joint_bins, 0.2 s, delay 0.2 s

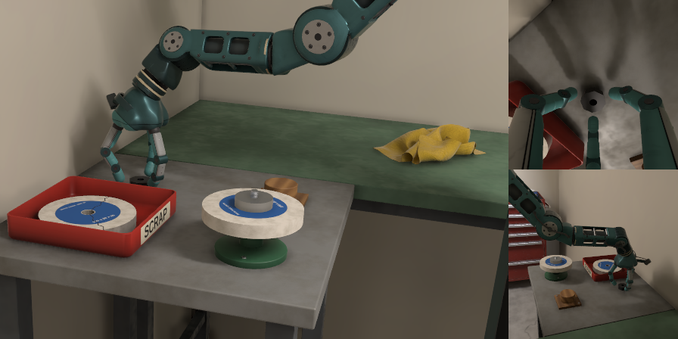R joints 20 34 53 27 -56 134, 596 -144 29, 0 0 -100, -96 -28 0, 56, tips 0 -37 152, 31 18 153, -31 18 153. Torso joints 791. Base. Camera 365 1029 434, 2 -95 -31, -100 -4 6

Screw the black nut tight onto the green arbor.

128 128 126 129 130 127 38 128 133 128 124 125 128 128 127 128 128 128 128 128
